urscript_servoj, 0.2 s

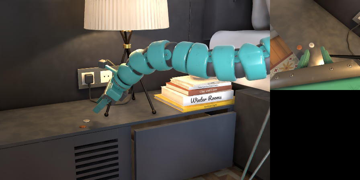R joints -1 13 -24 12 -31 -17 147, 714 258 62, 56 43 -71, 79 -53 30, 39. Torso joints 213. Camera -264 567 380, 88 -40 -25, -42 -91 -1
servoj([-0.0222, 0.2247, -0.4221, 0.2108, -0.5366, -0.3051, 2.5616])
rq_move(164)
set_torso([0.213])

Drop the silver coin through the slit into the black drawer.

servoj([-0.1302, 0.2908, -0.3138, 0.1451, -0.2711, -0.2517, 2.8884])
